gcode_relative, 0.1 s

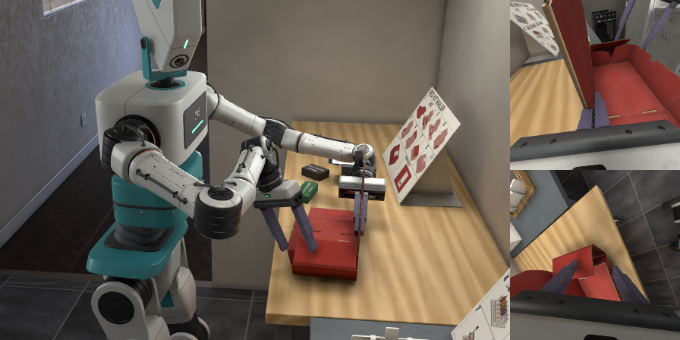R 425 -116 79, 40 -1 -91, -79 50 -36, 85. L 569 78 36, 1 -87 -49, -100 -1 -1, 3. Base. Camera 572 -1452 830, -17 91 -38, 98 19 1

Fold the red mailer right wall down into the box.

T1 G91 G1 X1.0 Y5.1 Z-2.1 A0.0 B0.6 C-0.2 S84.6
T2 G91 G1 X0.0 Y0.0 Z0.0 A0.0 B0.0 C0.0 S0.0
